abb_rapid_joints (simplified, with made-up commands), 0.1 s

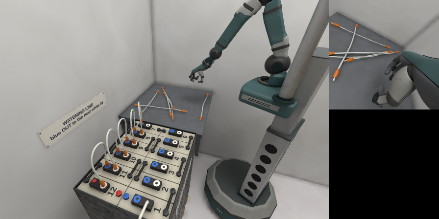R joints -18 17 135 -4 12, 468 152 1030, -11 9 -99, 99 14 -10, 18, tips 17 24 106, 17 70 107, 6 44 74. Torso joints 744. Base. Camera -191 1003 1479, 65 -54 -54, -65 -76 -1
MoveAbsJ [-17.6,17.3,134.6,-3.9,11.8], v10, fine, tool0;
g_MoveTo 18.2;
Set_thumb [17.3,23.7,106.5];
Set_index [17.0,70.0,107.4];
Set_middle [5.9,43.7,74.1];
Set_torso [744.5];
Set_base [0.0,0.0,0.0];

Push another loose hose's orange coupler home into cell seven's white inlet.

MoveAbsJ [-14.3,19.4,136.4,-9.7,4.8], v300, fine, tool0;
g_MoveTo 5.6;
Set_thumb [17.2,30.4,104.5];
Set_index [18.0,63.5,105.3];
Set_middle [5.9,43.7,73.1];
